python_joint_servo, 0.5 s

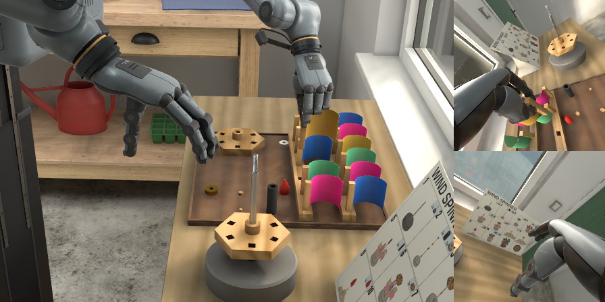R joints 53 124 -59 134 -108 30 -131, 465 -294 379, 22 1 -98, 97 6 22, 96, tips 17 -13 122, 29 106 123, 6 107 125, -18 107 121. L joints 24 80 -45 114 89 -36 -21, 519 260 190, 2 -6 -100, -63 78 -6, 0, tips 15 -36 123, 24 -57 124, 6 -45 64, -13 -42 57. Torso joints 780. Base. Camera 828 -1047 812, -31 83 -47, 93 36 2
right.servo_j([0.924, 2.156, -1.027, 2.344, -1.885, 0.516, -2.291])
right.gripper.move(0.096)
right.move_thumb(0.017, -0.013, 0.122)
right.move_index(0.029, 0.106, 0.123)
right.move_middle(0.006, 0.107, 0.125)
right.move_ring(-0.018, 0.107, 0.121)
left.servo_j([0.422, 1.397, -0.781, 1.997, 1.553, -0.622, -0.368])
left.gripper.move(0.000)
left.move_thumb(0.015, -0.036, 0.123)
left.move_index(0.024, -0.057, 0.124)
left.move_middle(0.006, -0.045, 0.064)
left.move_ring(-0.013, -0.042, 0.057)
torso.move(0.780)
base.move(0.000, 0.000, 0.000)

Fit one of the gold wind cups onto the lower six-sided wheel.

right.servo_j([0.924, 2.157, -1.028, 2.344, -1.883, 0.514, -2.292])
right.move_index(0.029, 0.106, 0.124)
left.servo_j([0.609, 1.150, -0.871, 1.999, 1.368, -0.787, -0.241])
left.move_thumb(0.020, -0.053, 0.117)
left.move_index(0.023, -0.041, 0.117)
left.move_ring(-0.013, -0.041, 0.057)
